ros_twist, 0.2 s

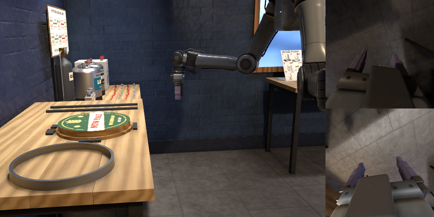R 528 -363 865, 0 0 -100, 0 -100 0, 94. L 49 790 905, 1 6 -100, 96 -27 -1, 72. Base. Camera 284 1358 1208, 19 -95 -23, -98 -19 -2

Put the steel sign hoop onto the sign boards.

right_twist: {linear: {x: 0.001, y: -0.002, z: 0.001}, angular: {x: 0.00, y: 0.00, z: 0.00}}
right_gripper: {position: 0.054}
left_twist: {linear: {x: 0.218, y: -0.068, z: 0.032}, angular: {x: 0.31, y: -0.10, z: 0.08}}
left_gripper: {position: 0.036}
cmd_vel: {linear: {x: 0.000, y: 0.000}, angular: {z: 0.00}}
